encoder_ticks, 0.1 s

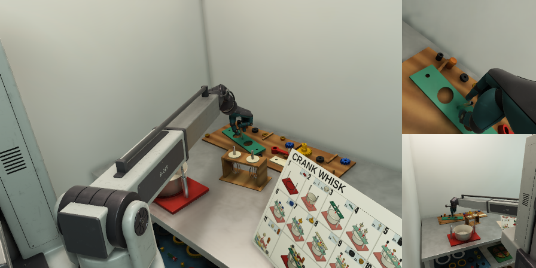R joints -39 85 307 -24 -55 42, 770 518 923, 0 0 -100, 100 9 0, 7, tips 15 29 122, 15 66 123, 6 37 86, -9 31 79, -18 32 70. Torso joints 696. Base. Camera -70 -682 1701, 42 78 -47, 84 -53 -11
1607,3012,307,1774,1423,2528,7,15,29,122,15,66,123,6,37,86,-9,31,79,-18,32,70,696,0,0,2048

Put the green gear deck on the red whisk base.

1606,3008,307,1773,1426,2530,8,15,29,122,16,66,122,6,37,86,-9,31,78,-18,33,70,696,0,0,2048
